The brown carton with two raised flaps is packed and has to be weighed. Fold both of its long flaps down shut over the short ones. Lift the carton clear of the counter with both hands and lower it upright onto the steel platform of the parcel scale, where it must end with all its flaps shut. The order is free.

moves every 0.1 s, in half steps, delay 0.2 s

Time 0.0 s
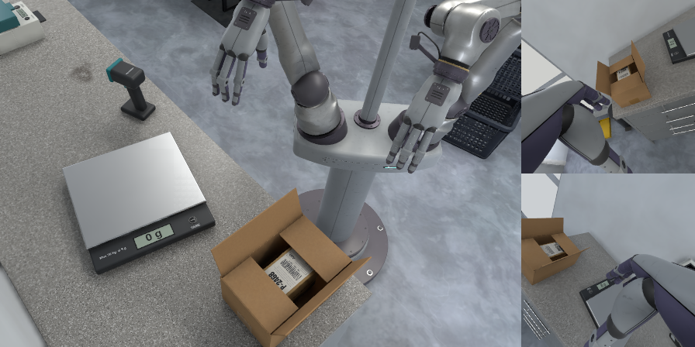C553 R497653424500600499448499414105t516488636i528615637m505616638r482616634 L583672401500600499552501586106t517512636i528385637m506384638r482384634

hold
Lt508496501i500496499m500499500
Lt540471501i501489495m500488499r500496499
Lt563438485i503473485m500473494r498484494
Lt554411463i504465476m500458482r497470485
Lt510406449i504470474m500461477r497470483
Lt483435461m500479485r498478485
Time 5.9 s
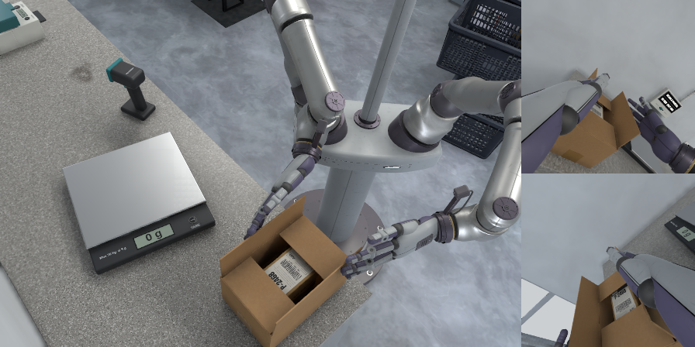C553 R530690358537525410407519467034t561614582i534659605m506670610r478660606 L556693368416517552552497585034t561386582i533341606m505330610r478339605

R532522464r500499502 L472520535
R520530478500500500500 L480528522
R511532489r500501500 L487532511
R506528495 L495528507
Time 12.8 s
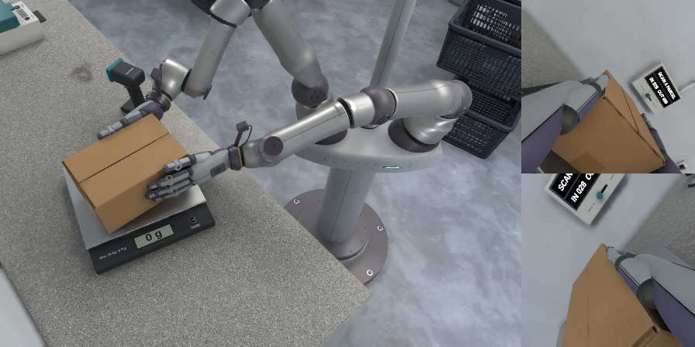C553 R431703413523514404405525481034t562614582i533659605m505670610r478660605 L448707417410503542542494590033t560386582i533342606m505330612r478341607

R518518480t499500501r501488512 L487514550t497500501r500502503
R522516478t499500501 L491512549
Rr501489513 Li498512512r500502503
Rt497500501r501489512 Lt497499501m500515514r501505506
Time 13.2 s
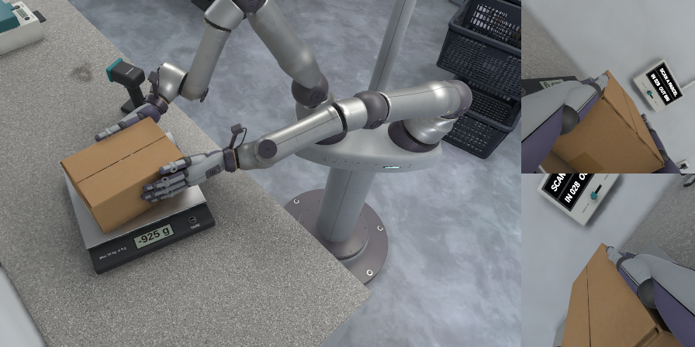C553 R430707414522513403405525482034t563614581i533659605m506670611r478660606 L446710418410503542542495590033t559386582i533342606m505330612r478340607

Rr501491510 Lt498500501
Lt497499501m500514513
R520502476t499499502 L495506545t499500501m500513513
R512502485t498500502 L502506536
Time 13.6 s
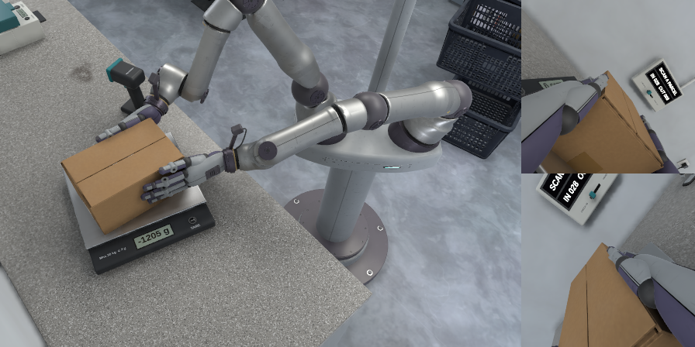C553 R430708414522513403405524482033t560615581i533659605m506669611r478659607 L446711418410504543542496590033t559385582i533342606m506331611r478340607

R502500498m500493507 L511504525t500501501
R491498511 L521502510t501500500m500512512
R482494524t499500501m500495505r501494506 L529496493t502500499i499509509m500510510r501504503
R478480537t501499500i500501499m500496504 L538482480t502500499i499507506m500508508r500497495
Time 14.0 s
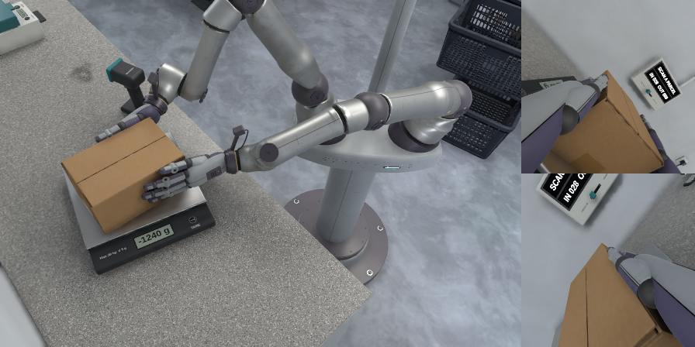C553 R428708416524514404405525480030t559615583i533657608m505666615r478656611 L449711418411503546546497589028t559386583i533347612m506336617r478344611

R479464545t502500499i500502497m500503498r500499501 L546466477i500497497m500501501r500496495
R493446543i500502497m500506494r499506494 L549446485i501492492m500493494r499495495
R508430541m500506493r499507492 L548432499i501489490m500491491
R523426542t501500500 L550428513i501493493m500493492
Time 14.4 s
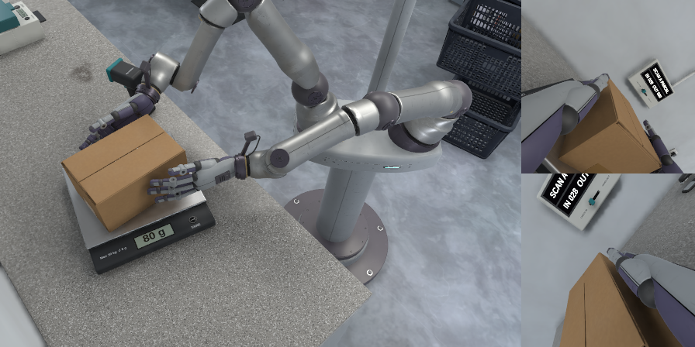C553 R425702423526513404406525478031t561614582i533658607m505665617r479653614 L457706414414502551551497586023t561386582i532351615m505341623r478341608

R533430541t502499500m500502497r500503496 L552434521i500496496m500494493
R539434544 L555436526m500497496r500499499
R539444542m500500499 L553446527i500499498m500498497r500500499
R536454538t498501500 L551456527i500499498
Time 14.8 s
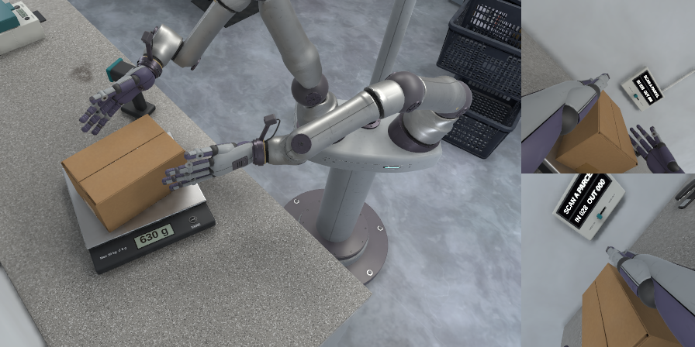C553 R430687432526513404406525478034t563614582i533658605m505670611r478660607 L468690417414502551551497586033t561386582i533342606m506331613r478340606

R531466529m500500501 L540468520
R518482516 L521482512
Rt501500500 L506496503
R500502500500500500500 Lr500500501
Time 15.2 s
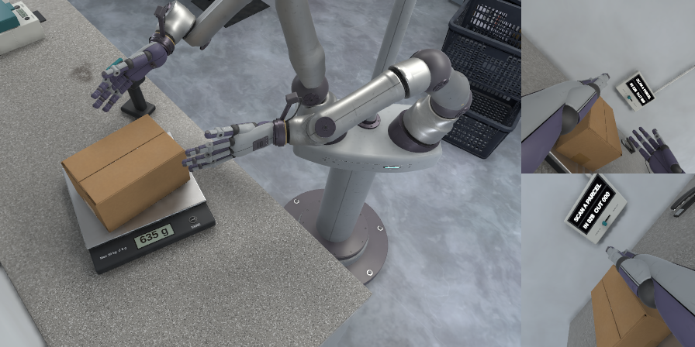C553 R438678440526513404406525478033t561614582i533658605m506670611r478660606 L478681422414502551551497586034t561386582i534340604m506330611r478340605

R500500500m500501499
Rt499500500m500499500
Rm500499500
Rt499500500 Lr500499499
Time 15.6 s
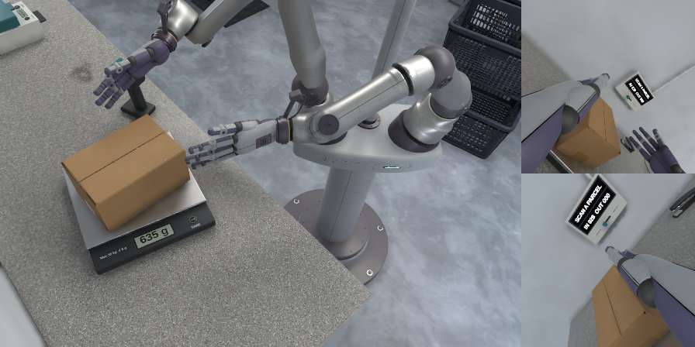C553 R438678440526513404406525478034t563614582i533658605m505671610r478660606 L478682422414502552552497586034t561386582i534340604m506330611r478339606

Rm500501500 Lr500500499
hold
hold
hold
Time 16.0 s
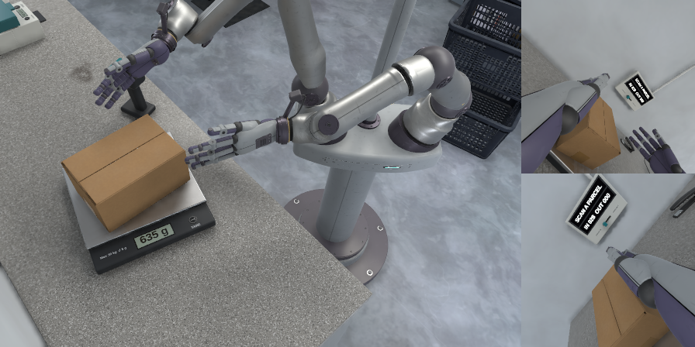C553 R438678440526513404406525478034t561614582i533658605m505670611r478660606 L478682422414502552552497586034t561386582i534340604m506330611r478339606

Rm500501499 Lr500500501
hold
hold
hold
